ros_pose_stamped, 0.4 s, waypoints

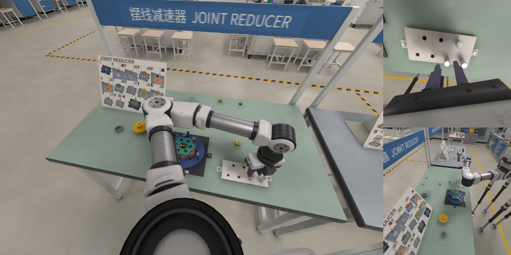R 452 -291 877, 0 0 -100, 0 -100 0, 31. Base. Head -9 49. Camera 247 -12 1422, 65 -10 -75, -15 -99 0
pose: {position: {x: 0.4525, y: -0.2907, z: 0.8770}, orientation: {x: 1.000, y: 0.000, z: 0.002, w: 0.001}}
gripper: {position: 0.0305}
base: {forward: 0.0000, left: 0.0000, turn_left: 0.000}
head: {pan: -0.149, tilt: 0.849}

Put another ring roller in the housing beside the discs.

pose: {position: {x: 0.4524, y: -0.2899, z: 0.8597}, orientation: {x: 1.000, y: 0.000, z: 0.001, w: 0.001}}
